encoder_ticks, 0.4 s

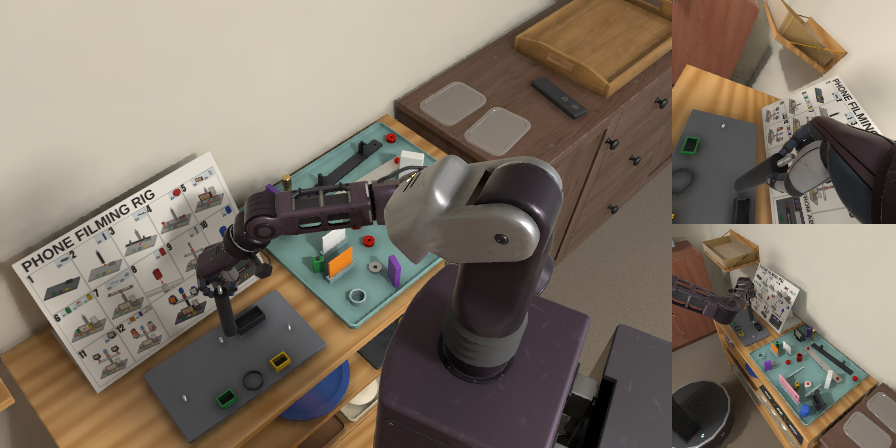R joints 38 46 -53 88 59 -47 -2, 531 -189 190, -1 2 -100, 84 55 0, 13, tips 13 21 104, 14 55 105, 6 38 53, -8 35 47, -19 35 43. Torso joints 831. Base. Camera 17 327 1184, 31 -58 -76, -89 -46 -1
2480,2573,1449,3046,2722,1508,2025,13,13,21,104,14,55,105,6,38,53,-8,35,47,-19,35,43,831,0,0,2048

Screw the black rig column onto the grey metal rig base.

2512,2508,1431,2921,2783,1531,1895,0,16,40,99,16,37,99,6,38,53,-8,36,47,-18,35,43,831,0,0,2048
